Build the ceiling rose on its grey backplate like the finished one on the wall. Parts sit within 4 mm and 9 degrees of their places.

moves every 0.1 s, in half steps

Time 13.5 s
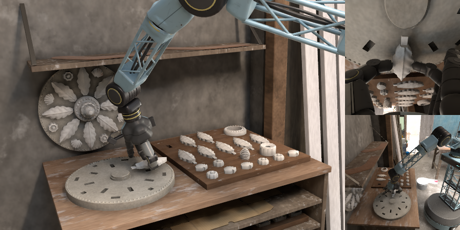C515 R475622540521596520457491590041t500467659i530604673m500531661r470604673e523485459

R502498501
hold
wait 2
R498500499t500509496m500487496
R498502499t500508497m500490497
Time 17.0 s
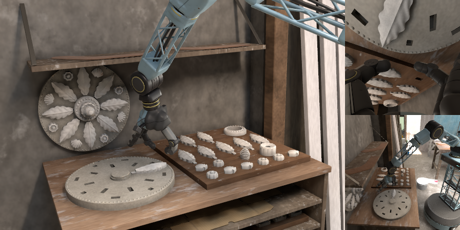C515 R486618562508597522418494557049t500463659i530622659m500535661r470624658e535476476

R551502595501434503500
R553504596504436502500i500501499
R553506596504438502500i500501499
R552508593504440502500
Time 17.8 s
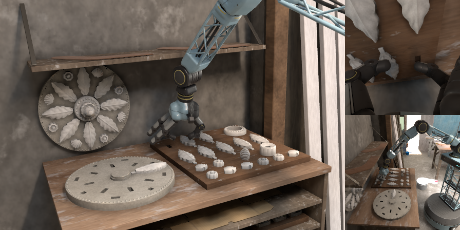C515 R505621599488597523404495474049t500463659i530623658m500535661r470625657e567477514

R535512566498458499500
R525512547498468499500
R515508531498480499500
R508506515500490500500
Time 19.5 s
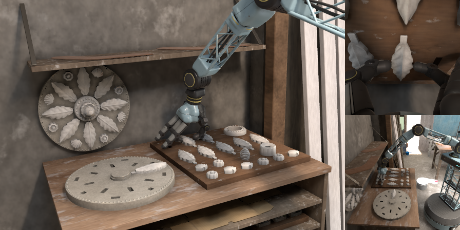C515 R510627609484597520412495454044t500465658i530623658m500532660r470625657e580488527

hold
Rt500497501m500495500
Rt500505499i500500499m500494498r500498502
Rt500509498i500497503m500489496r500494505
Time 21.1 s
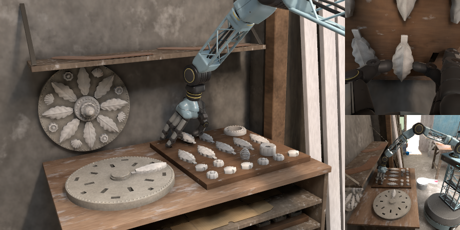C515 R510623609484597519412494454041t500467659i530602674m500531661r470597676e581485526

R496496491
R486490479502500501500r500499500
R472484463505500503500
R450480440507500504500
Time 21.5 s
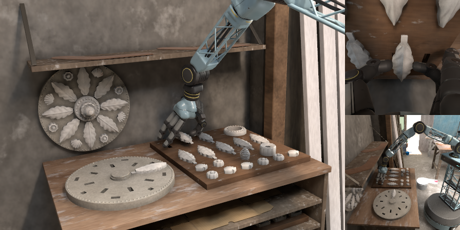C515 R506621604482596521412494453041t500467659i530601674m500531661r470596676e579482524

R430480420507502504500r500498500
R411484407
R397488404502502501500
R388492409500502500500
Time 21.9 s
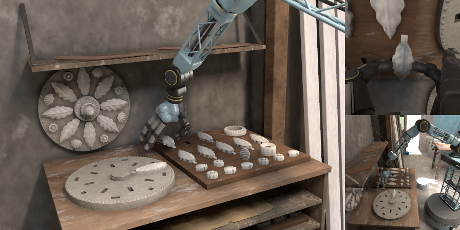C515 R487618585481595524411494455041t500467659i530601674m500531661r470594676e566475512

R383498413496502500500
R380500418494502499500
R378502422492500498500
R376502418492500498500e430542454
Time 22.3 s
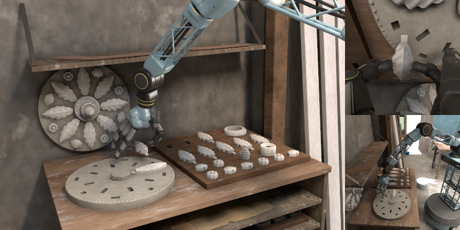C515 R463618568482596520411493456041t500467659i530601674m500531661r470594676e551479501

R382506419494500499500
R397506429496500500500
R421508444497502501500
R451512465
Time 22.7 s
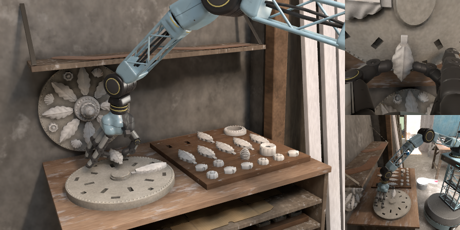C515 R443620554483597517410492457041t500467659i530601674m500531661r470594676e539489493

R475516480
R492512494
hold
R502498501499500502500
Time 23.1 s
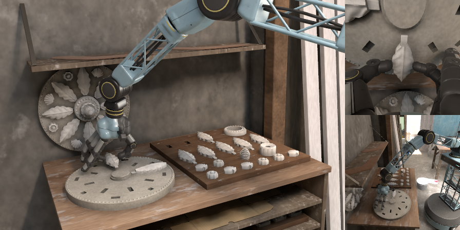C515 R441622552483597517410492457041t500467659i530601674m500531661r470594676e537491491

R502498501
Rm500486494
R501500503t500509496m500489496
R504502502499500497500t500507497m500491497
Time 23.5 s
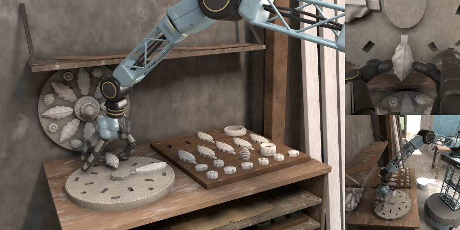C515 R442622553483597517410491457041t500467659i530601674m500532661r470594676e537491492

R504506502t500506497m500492497
R502508501m500493497
R501512498t500505498i500507495m500494498r500502500
R500512500i500509495r500505498
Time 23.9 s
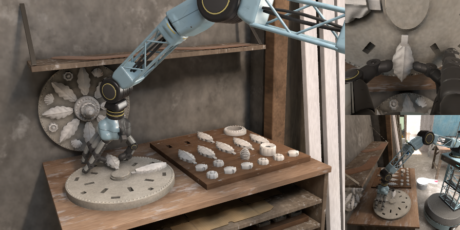C515 R442624553484597516410492457042t500467658i530602674m500532661r470596676e537493492

R500514500t500504498i500510494m500495498r500506497
R500512500i500509494r500507497
Rr500507497
R500500500i500503497r500506497
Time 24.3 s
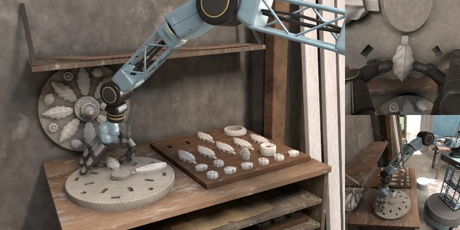C515 R442626553484597516410492457042t500468658i530612668m500532661r470604672e536495492

Rt500503499i500503497m500495498r500504497
Ri500502498r500503498
Rt500502499i500499501m500496499
Rt500501500m500499500r500500501
R502498501t500499500i500498501m500501500r500498502
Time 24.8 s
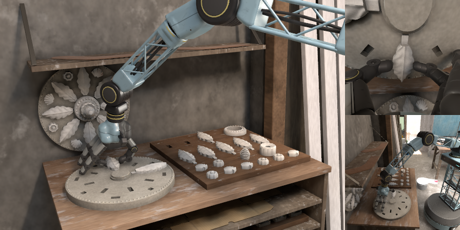C515 R442626553484597516410492457042t500467658i530612667m500532661r470608670e536495492

hold
R502494501t500498500m500502500r500498501
R504482505t500496500i500506496m500503500r500506495
R513466509i500509494r500511492
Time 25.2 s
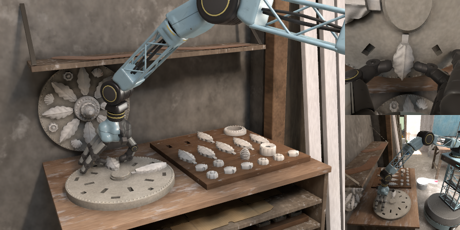C515 R442624553484597516410492457045t500466658i530612667m500534661r470606671e537493492

R535460523i500510492m500501500r500514490
R562462542501498503500i500507494r500512491
R592470562503498504500r500509493
R611478573504498505500i500505496
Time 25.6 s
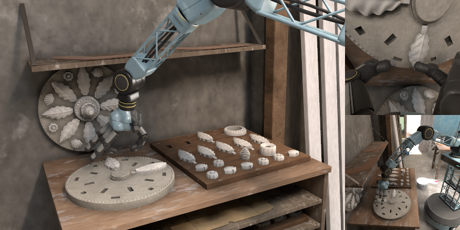C515 R454617561482597518411491456049t500464658i530619662m500535661r470622660e545483497

R620490573505498503500
R624500573507498504500i500505496r500501499
R625506576507498504500
R628506579507500504500
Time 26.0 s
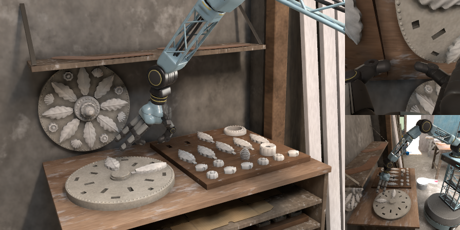C515 R479616577479595522412491454049t500463658i530624658m500535661r470624658e560473506

R624508582505500503500
R621508583505498503500i500502498r500502498
R620508586
R618510590500498500500
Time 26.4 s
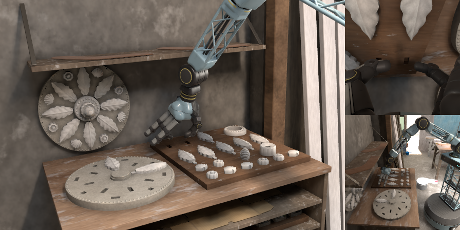C515 R504618594476594525412491453049t500463658i530623659m500535661r470623659e578472518

R610510595497498501500
R601510595496498500500
R583510583494498499500
R559510563i500503497
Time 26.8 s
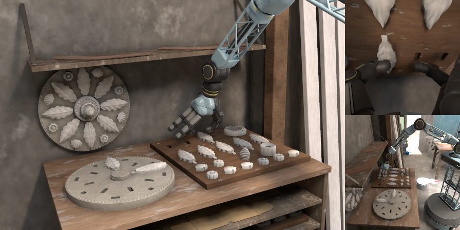C515 R524620613476595522413489452049t500463658i530623659m500535661r470623659e596479530

R534510538496500498500
R517506520
R505504507
hold
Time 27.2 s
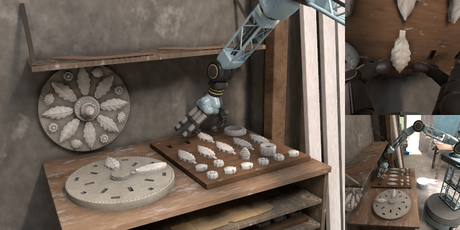C515 R529621619477595520413489452049t500463658i530622659m500535661r470623659e600483533

hold
hold
hold
hold
R496510498500498500500
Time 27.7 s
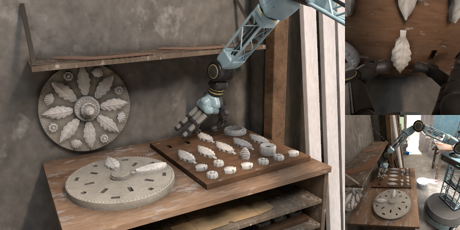C515 R529621619477595521413489452049t500463658i530622659m500535661r470623659e600483533

R496520498
R498526499
R500524500
R503520499
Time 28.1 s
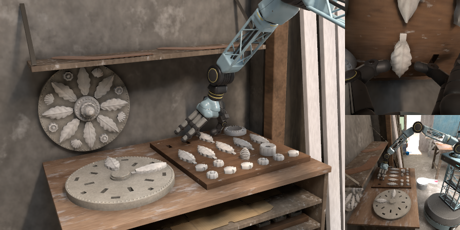C515 R529626619477595520413489451049t500463658i530622659m500535661r470623659e599486534

R502514501t500501500i500502498m500498499r500502498
R502506501t500499500m500495499
R500504500
Rt500499500
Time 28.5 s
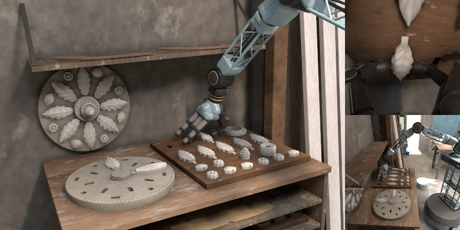C515 R529628619477595520413489451045t500463658i530621660m500532661r470622660e599487535

Rm500495500
Rt500501501m500497499
R498502499502500501500t500503500i500501499m500495498r500501499
R498498499i500499500r500499501
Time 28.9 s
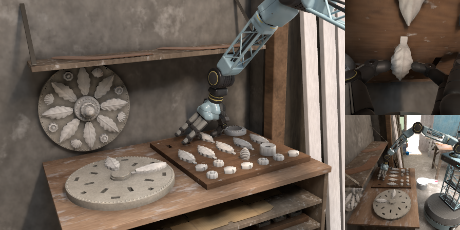C515 R529628619477595521413490451042t500463658i530621661m500529660r470621660e599487535

R498494499500500500500t500504499i500499501m500495498r500498501
R500486500r500498501
R500478500i500501499m500494498r500498501
R501474498t500505498i500499501r500493505
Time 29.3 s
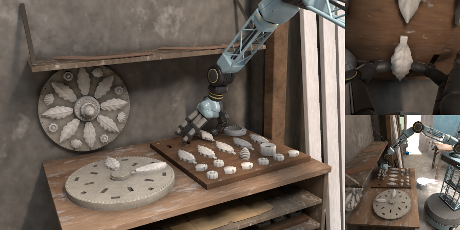C515 R529625619477595521413490451042t500464658i530619662m500529660r470618662e599485534

R501474498i500497502m500493497r500493505
R500484500t500506498i500496503m500492497r500493505
Rm500491497r500493505
Rt500507498i500495504m500490496r500493504
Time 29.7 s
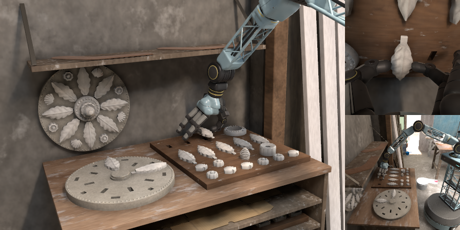C515 R529622619477595521413490451042t500464658i530615665m500529660r470609669e600483533

R500498500i500494504m500489496r500494504
Rt500508497i500496503m500488495r500495503
Rr500495503
R498498499i500497502m500487495r500495503
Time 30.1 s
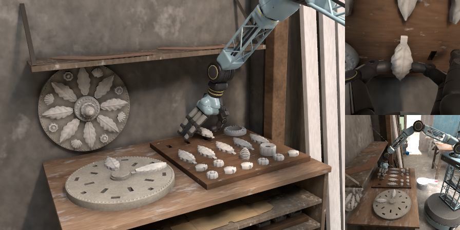C515 R529622619477595521413490451042t500464658i530610669m500529660r470603672e600483533

R496496495t500509496i500498501m500486494r500495502
R489494487500498500500i500498501m500485494r500495502
R477494474500494500500t500510496i500497502r500496502
R459494458499490497500i500495503r500497502
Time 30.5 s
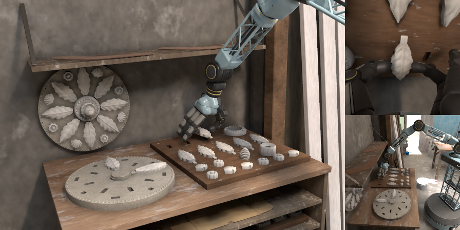C515 R526621615477595520415490449042t500464658i530607671m500529660r470597675e599482532

R438492438499486497500
R419490423499482497500
R407486415499480497500i500497501r500498500e444480468
R399484413499478497500e439482465
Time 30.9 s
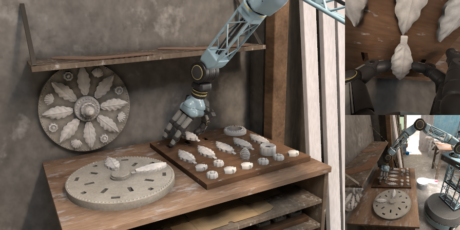C515 R509619599476596517422491438042t500464658i530602673m500529660r470594676e590478527

R394484410496476498500i500497501
R391486411496476498500i500496502
R391486415498478499500i500495502
R386486417498476499500
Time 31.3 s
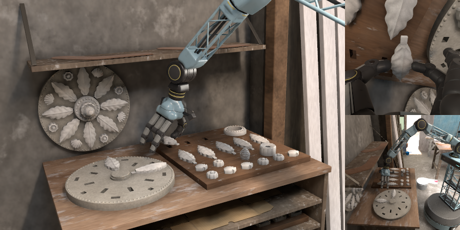C515 R487616581475596511433491426042t500464658i530597675m500529660r470594676e578476521

R386488417498476499500
R385490418497476501500
R385492418499476502500
R386490421499476502500
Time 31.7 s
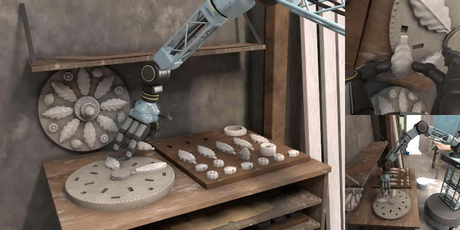C515 R463614563474596506447491416042t500464658i530595676m500529660r470594676e566480515

R385492418499476502500
R388498420499478502500
R388506420499478502500
R399518426501478503500
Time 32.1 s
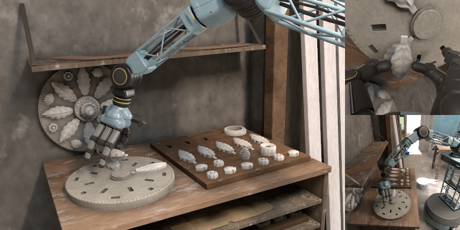C515 R440614547473596501461490408042t500464658i530595676m500529660r470594676e553489509

R412528435501480503500
R439532454501486503500
R465530472
R486522488499498502500
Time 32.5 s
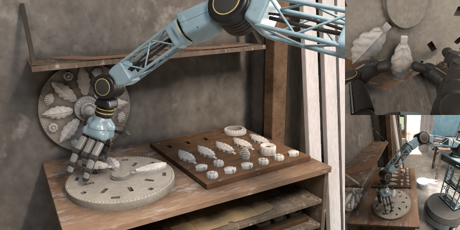C515 R428620538472596499469490405042t500464658i530595676m500529660r470594676e544499504

R496508495
hold
R500498500
hold
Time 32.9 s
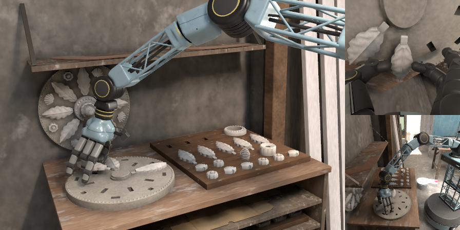C515 R428621537472596498470489405042t500464658i530595676m500529660r470594676e544500504

R501500503
Rt500509496i500499501m500487495
R504502502t500507497m500490496
R502508501t500505497m500492497
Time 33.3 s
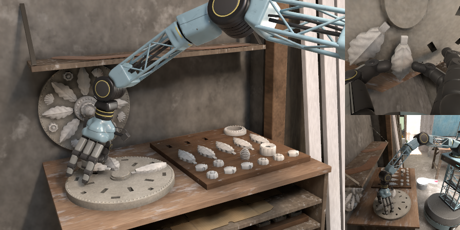C515 R428622538472596498470489405042t500464658i530595676m500530661r470594676e544500505

R502512501t500504498i500499500m500494498
R502512501m500495498
R502508501t500503499i500502499r500502500
R500508500i500505498m500496499r500504499
